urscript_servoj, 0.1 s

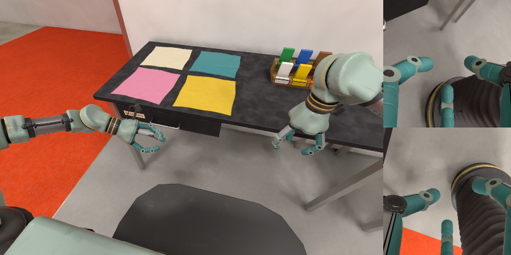R joints 77 41 -66 109 136 -137 -62, 473 -202 880, 0 0 -100, -100 1 0, 56, tips 0 -19 147, 39 22 146, -38 22 147. L joints 60 73 -87 105 -49 42 -121, 438 235 790, 22 -83 -51, -27 -55 79, 45, tips 0 34 147, 25 -14 147, -25 -14 147. Torso joints 268. Base. Head 14 49. Camera 101 20 1301, 64 16 -75, 25 -97 0
servoj([1.3432, 0.7075, -1.1580, 1.9040, 2.3797, -2.3847, -1.0899]) # right
rq_move(155) # right
set_thumb([0.000, -0.019, 0.147]) # right
set_index([0.039, 0.022, 0.146]) # right
set_middle([-0.038, 0.022, 0.147]) # right
servoj([1.0389, 1.2664, -1.5105, 1.8383, -0.8630, 0.7351, -2.1106]) # left
rq_move(174) # left
set_thumb([0.000, 0.034, 0.147]) # left
set_index([0.025, -0.014, 0.147]) # left
set_middle([-0.025, -0.014, 0.147]) # left
set_torso([0.268])
set_base([0.000, 0.000, 0.0000])
set_head([0.2484, 0.8494])

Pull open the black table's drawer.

rq_move(154) # right
servoj([0.8159, 1.2333, -1.3404, 1.8090, -0.5331, 0.6450, -2.3574]) # left
rq_move(189) # left
set_thumb([0.000, 0.031, 0.147]) # left
set_index([0.024, -0.014, 0.147]) # left
set_middle([-0.024, -0.014, 0.147]) # left
